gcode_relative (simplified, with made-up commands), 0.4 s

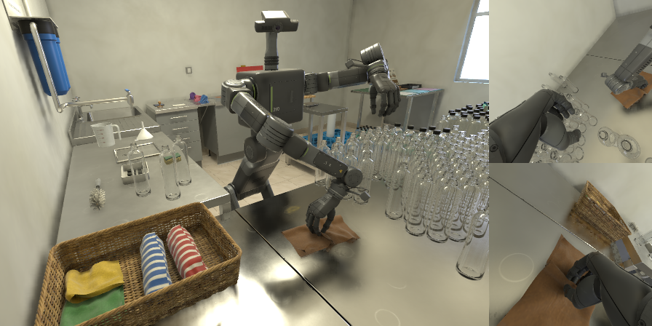R 456 -161 14, -1 -1 -100, -25 -97 2, 5, tips 16 40 121, 21 59 124, 4 62 124, -13 59 122, -27 61 109. L 429 148 393, 0 0 -100, -90 43 0, 31, tips 15 -24 124, 21 -70 125, 4 -70 125, -12 -70 122, -28 -72 109. Base. Camera 944 -806 604, -77 52 -38, 57 82 -4

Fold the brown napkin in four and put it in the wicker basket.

T1 G91 G1 X0.1 Y0.5 Z4.9 A-0.2 B0.2 C0.0 S13.4
T1 M100 (thumb) 0.2 -4.2 2.0
T1 M100 (index) 0.0 1.4 0.5
T1 M100 (middle) 0.0 -0.2 1.0
T1 M100 (ring) 0.0 -1.2 0.0
T2 G91 G1 X0.0 Y0.0 Z0.0 A0.0 B0.0 C0.0 S30.5
